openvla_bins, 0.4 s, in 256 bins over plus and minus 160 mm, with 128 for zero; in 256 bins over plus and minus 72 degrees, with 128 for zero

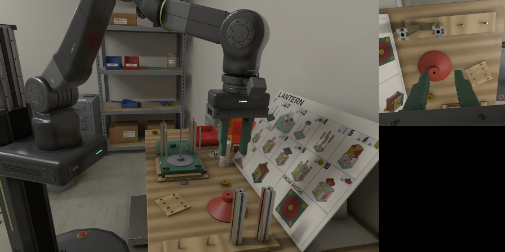R 91 47 503, -4 94 33, -98 3 -19, 35. Base. Camera 406, 3 -95 -32

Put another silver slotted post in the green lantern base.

136 153 94 128 128 128 80 128 128 128
